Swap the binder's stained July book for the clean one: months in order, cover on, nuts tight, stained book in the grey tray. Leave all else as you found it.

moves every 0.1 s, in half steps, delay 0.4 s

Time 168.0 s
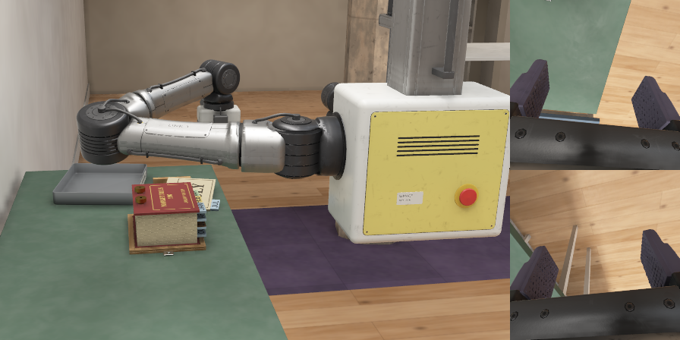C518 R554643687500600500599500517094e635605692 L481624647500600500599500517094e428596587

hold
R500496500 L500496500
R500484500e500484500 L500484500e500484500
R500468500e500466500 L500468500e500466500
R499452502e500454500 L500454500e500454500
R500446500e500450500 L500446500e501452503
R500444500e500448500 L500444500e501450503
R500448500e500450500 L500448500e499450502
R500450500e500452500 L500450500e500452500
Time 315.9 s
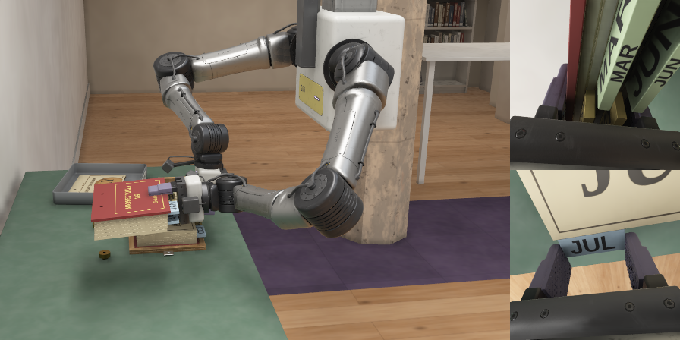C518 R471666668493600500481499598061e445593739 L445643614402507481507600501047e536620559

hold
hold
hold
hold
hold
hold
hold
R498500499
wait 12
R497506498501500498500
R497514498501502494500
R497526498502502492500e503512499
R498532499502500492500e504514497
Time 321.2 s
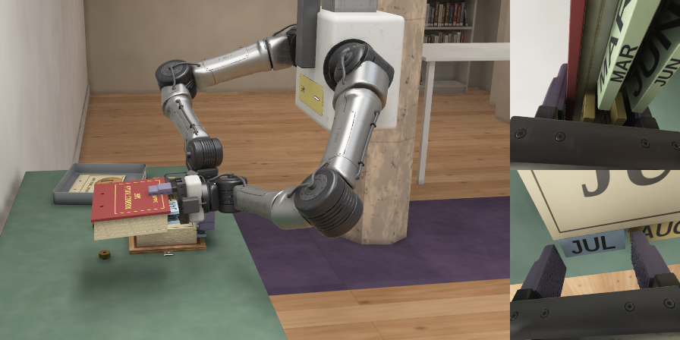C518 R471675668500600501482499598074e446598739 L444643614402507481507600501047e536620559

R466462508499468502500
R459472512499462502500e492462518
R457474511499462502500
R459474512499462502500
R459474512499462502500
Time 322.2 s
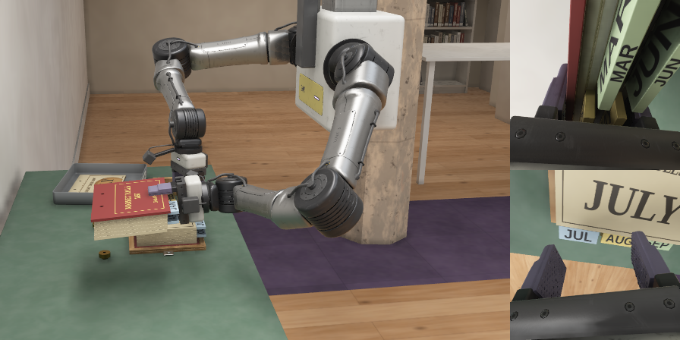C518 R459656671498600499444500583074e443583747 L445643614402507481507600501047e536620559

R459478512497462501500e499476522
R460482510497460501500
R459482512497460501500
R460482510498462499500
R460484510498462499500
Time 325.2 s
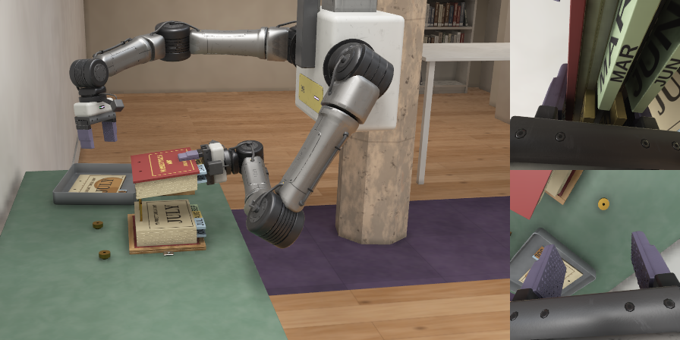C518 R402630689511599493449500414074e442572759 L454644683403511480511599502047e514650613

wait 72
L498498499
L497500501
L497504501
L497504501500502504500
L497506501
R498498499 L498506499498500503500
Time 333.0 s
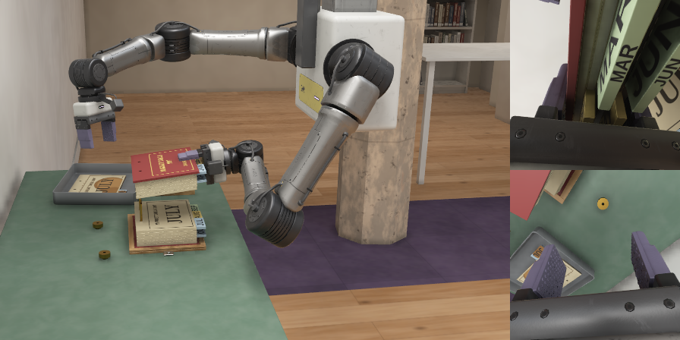C518 R402630689511599493449500414074e442572759 L454644684403511480511599502047e513650613

L497506501
L497506501
L497506501
L498506499
L498506499
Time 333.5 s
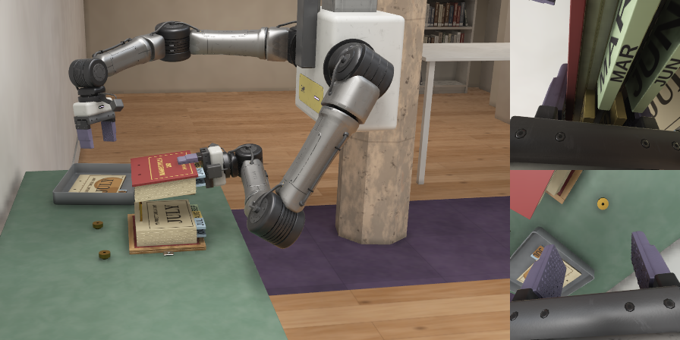C518 R402630689511599493449500414074e442572759 L453646684403511481511599502047e514650613

L497506501
L497506501
L498506499501500503500
L498506499
L498506499498500503500
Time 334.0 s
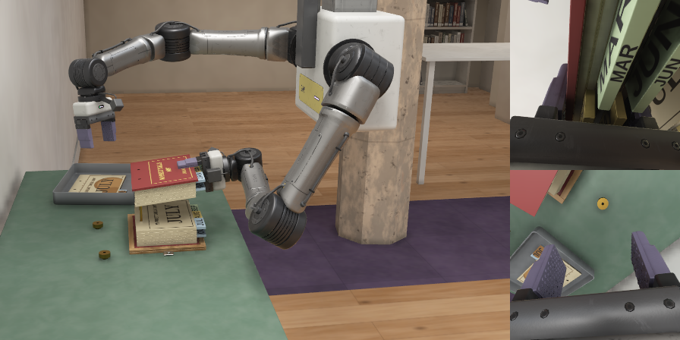C518 R401630689511599493449500414074e442572759 L453649684403512481511599502047e515651613

L498506499
L498508499
L498506499
L497506501
L497506501
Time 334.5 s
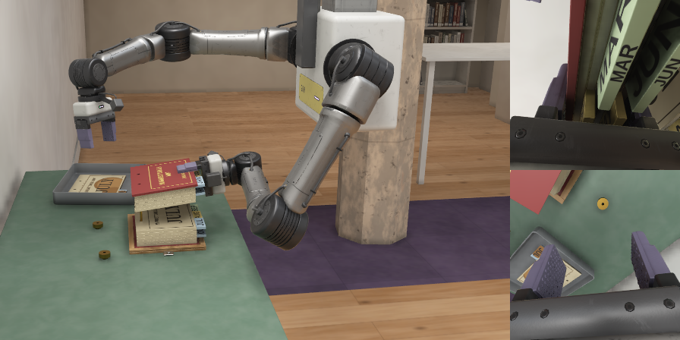C518 R402630689511599493449500414074e442572759 L453652684403512481512599502047e516652613

L497508501
L498506499499502502500
L497506498
L497506498
L497508498
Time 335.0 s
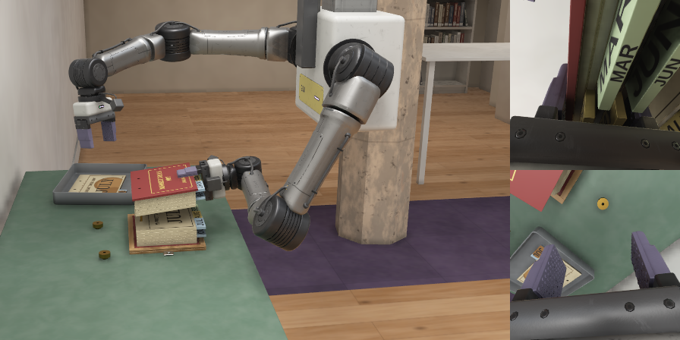C518 R402630689511599493449500414074e442572759 L453655684403512481512599502047e517652613

L496508500
L496508500e494496499
L496508500
L496506500
L496506500
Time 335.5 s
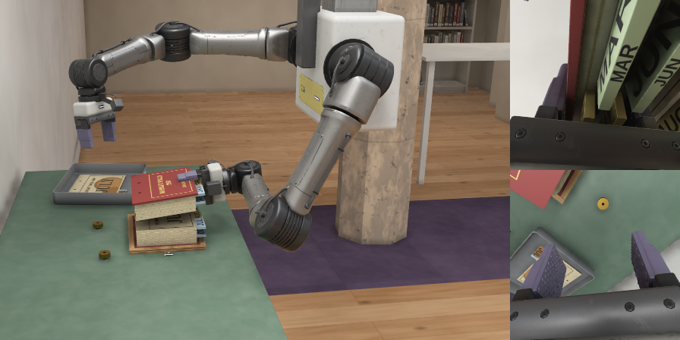C518 R402630689511599493449500414074e442572759 L453658684403513481513599502047e518653613

L496508500
L494508499
L494506499500502500500
L494504499
L494504499
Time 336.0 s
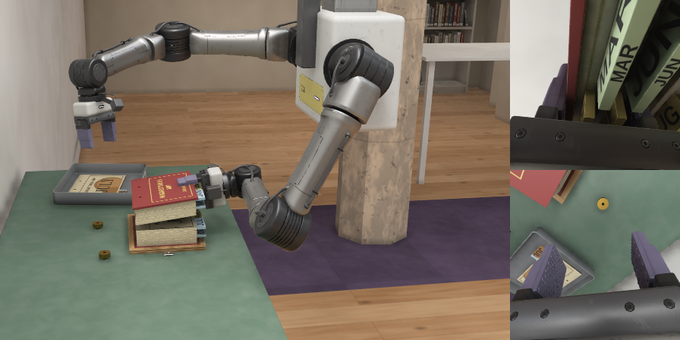C518 R402630689511599493449500414074e442572759 L453661684403513481512599502047e518653613

hold
hold
hold
hold
hold
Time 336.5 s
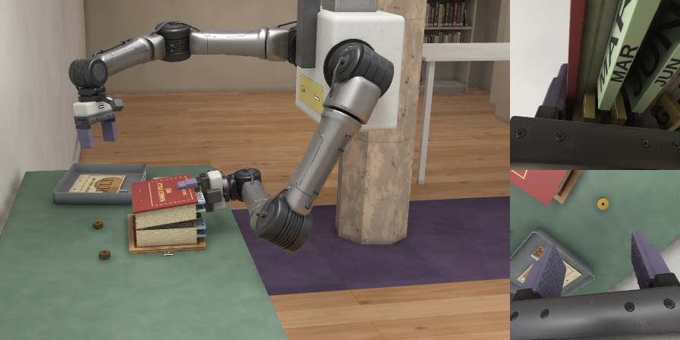C518 R402630689511599493449500414074e442572759 L453663684403512480512599502047e518653614

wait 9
L497500501500500500500
hold
L498498499
hold
L497498498497500501510
L497498498497500501507
hold
L498496499500500500500
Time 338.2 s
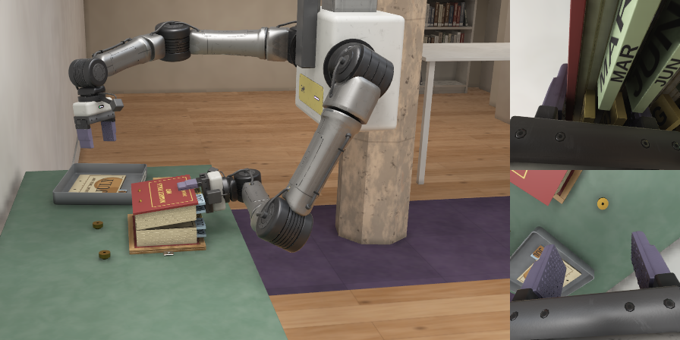C518 R401630689511599493449500414074e442572759 L453664684403513480512599503047e519653614

hold
hold
R500502500500500500468 L498498499
R498510499502502501500 L497496498499502502500
R497524498501504503500 L497496498498502503500
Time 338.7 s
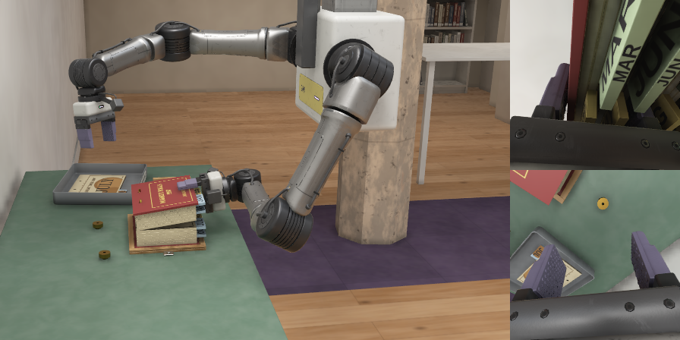C518 R401630689511599493449500414074e442572759 L453664684403513480512599503055e519653614

R496548495503510504500 L496496500499502506500
R496570495504516505500 L495494502499500506500
R494588494504520505500 L499494511499500506500
R491596495505524507500e503544479 L503494523
R490600497505524507500e504546472 L508496539
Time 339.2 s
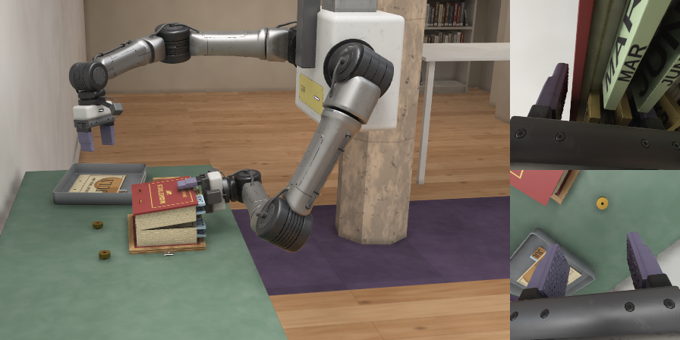C518 R401634689510599494448500415061e442573758 L453664684402511481511599502055e519653613

R491600495505524507500e504548463 L513498551501502503500
R495594497505522507500 L519498556
R495582497505520507500 L521498553501502503500
R496558500504514505500 L526500544500500504500
R497536501503508504500 L527502533499500506500
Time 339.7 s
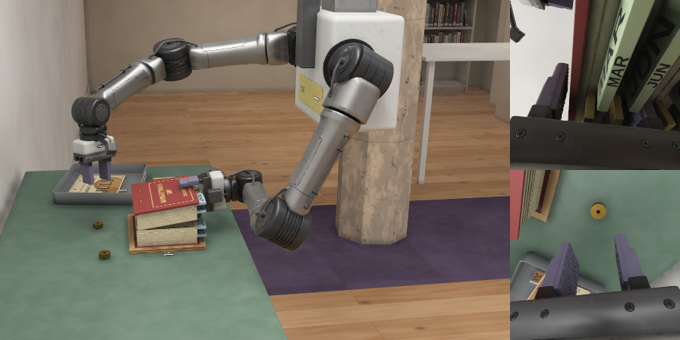C518 R400655687505600496434500425042e443584753 L454663687402508481508600501055e518654617

R497514501 L521512521499502506500
L515518511499502506500
R500500500 L519518504499500506500e506504506
L532512504e511506501
L552506493e522508489
